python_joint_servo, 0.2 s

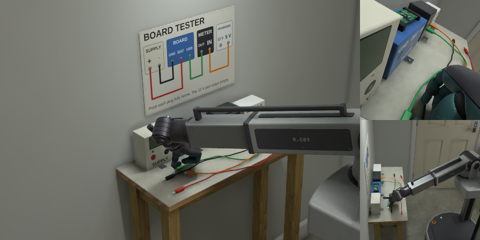R joints -19 78 172 -38 -85 124, 699 100 18, 21 -1 -98, -8 -100 0, 8, tips 17 28 104, 18 67 105, 6 36 87, -9 31 78, -18 32 70. Torso joints 699. Base. Camera -550 1185 1041, 67 -58 -46, -67 -74 -4
arm.servo_j([-0.340, 1.358, 0.172, -0.664, -1.490, 2.160])
arm.gripper.move(0.008)
arm.move_thumb(0.017, 0.028, 0.104)
arm.move_index(0.018, 0.067, 0.105)
arm.move_middle(0.006, 0.036, 0.087)
arm.move_ring(-0.009, 0.031, 0.078)
arm.move_little(-0.018, 0.032, 0.070)
torso.move(0.699)
base.move(0.000, 0.000, 0.000)

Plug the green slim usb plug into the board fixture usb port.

arm.servo_j([-0.335, 1.353, 0.155, -0.683, -1.389, 2.026])
arm.move_index(0.017, 0.067, 0.105)
arm.move_middle(0.006, 0.036, 0.086)
arm.move_little(-0.017, 0.032, 0.070)
